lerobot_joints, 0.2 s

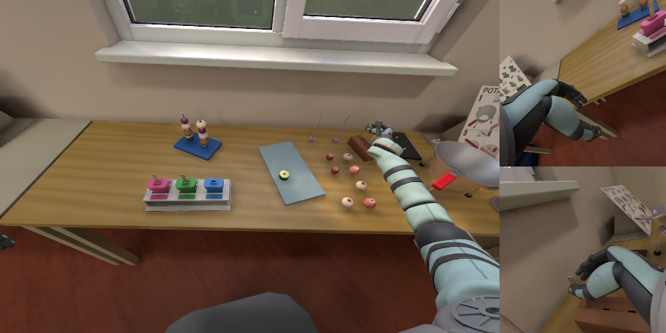R joints 29 50 2 66 -2 -38 148, 637 -633 116, 94 -2 -34, -1 -100 3, 18, tips 13 24 105, 17 55 105, 4 55 105. L joints -25 63 38 128 90 -77 45, 354 449 133, 3 -13 -99, -99 -11 -1, 45, tips 13 -10 104, 18 -68 105, 4 -68 105. Torso joints 204. Base. Head -12 40. Camera 165 -18 550, 62 -16 -76, -20 -98 4
{"right_j1.pos": 28.6, "right_j2.pos": 49.9, "right_j3.pos": 1.5, "right_j4.pos": 65.5, "right_j5.pos": -2.1, "right_j6.pos": -38.1, "right_j7.pos": 147.8, "right_grip.pos": 22, "right_thumb_x.pos": 13.1, "right_thumb_y.pos": 24.0, "right_thumb_z.pos": 104.7, "right_index_x.pos": 17.4, "right_index_y.pos": 54.7, "right_index_z.pos": 105.5, "right_middle_x.pos": 3.7, "right_middle_y.pos": 54.6, "right_middle_z.pos": 105.3, "left_j1.pos": -25.3, "left_j2.pos": 63.0, "left_j3.pos": 37.9, "left_j4.pos": 128.2, "left_j5.pos": 90.2, "left_j6.pos": -77.0, "left_j7.pos": 45.3, "left_grip.pos": 56, "left_thumb_x.pos": 12.8, "left_thumb_y.pos": -10.2, "left_thumb_z.pos": 104.3, "left_index_x.pos": 17.6, "left_index_y.pos": -68.2, "left_index_z.pos": 105.2, "left_middle_x.pos": 3.8, "left_middle_y.pos": -68.3, "left_middle_z.pos": 104.6, "t1.pos": 203.7, "forward.pos": 0.0, "left.pos": 0.0, "turn_left.pos": 0.0, "pan.pos": -12.0, "tilt.pos": 40.1}

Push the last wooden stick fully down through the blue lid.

{"right_j1.pos": 31.2, "right_j2.pos": 48.7, "right_j3.pos": 0.9, "right_j4.pos": 61.7, "right_j5.pos": -4.5, "right_j6.pos": -36.2, "right_j7.pos": 147.7, "right_grip.pos": 22, "right_thumb_x.pos": 13.4, "right_thumb_y.pos": 23.8, "right_thumb_z.pos": 104.7, "right_index_x.pos": 17.3, "right_index_y.pos": 54.7, "right_index_z.pos": 105.5, "right_middle_x.pos": 3.7, "right_middle_y.pos": 54.7, "right_middle_z.pos": 105.3, "left_j1.pos": -25.4, "left_j2.pos": 63.0, "left_j3.pos": 38.0, "left_j4.pos": 128.3, "left_j5.pos": 90.2, "left_j6.pos": -77.0, "left_j7.pos": 45.2, "left_grip.pos": 56, "left_thumb_x.pos": 12.8, "left_thumb_y.pos": -10.0, "left_thumb_z.pos": 104.3, "left_index_x.pos": 17.7, "left_index_y.pos": -68.3, "left_index_z.pos": 105.1, "left_middle_x.pos": 3.8, "left_middle_y.pos": -67.5, "left_middle_z.pos": 104.6, "t1.pos": 203.7, "forward.pos": -0.1, "left.pos": 0.1, "turn_left.pos": 0.0, "pan.pos": -12.0, "tilt.pos": 40.1}
